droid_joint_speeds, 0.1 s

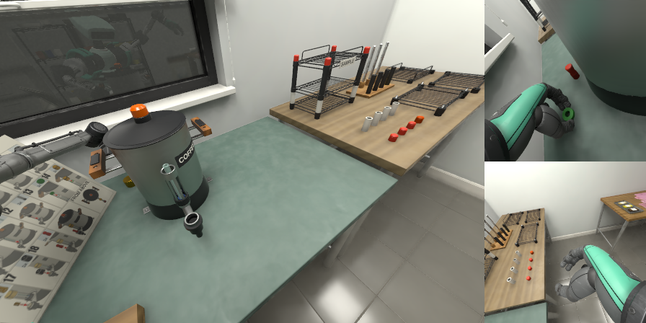R joints 151 66 -105 93 -104 83 -76, 623 -377 1135, 54 35 -77, 43 -90 -11, 35, tips 15 22 125, 24 71 126, 7 72 125, -10 40 66, -21 39 60. L joints 104 73 -107 52 140 -58 -71, 570 557 760, 2 -5 -100, -83 55 -4, 26, tips 15 -27 124, 24 -67 125, 6 -69 125, -10 -40 66, -21 -39 60. Torso joints 135. Base. Head 20 24. Camera 208 32 1179, 71 31 -63, 33 -94 -9

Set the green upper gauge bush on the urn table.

[0.00, 0.00, 0.00, 0.00, 0.00, 0.00, 0.00, 0.64, 0.000, 0.000, 0.000, 0.000, 0.000, 0.000, 0.000, 0.000, 0.000, 0.000, 0.000, 0.000, 0.000, 0.000, 0.000, 0.00, 0.00, 0.00, 0.00, 0.00, 0.00, 0.00, 0.77, 0.003, -0.024, -0.010, 0.000, 0.000, 0.000, 0.000, 0.029, -0.005, 0.000, 0.000, 0.000, 0.000, 0.000, 0.000, 0.000, 0.000, 0.000, 0.00, 0.00, 0.00]
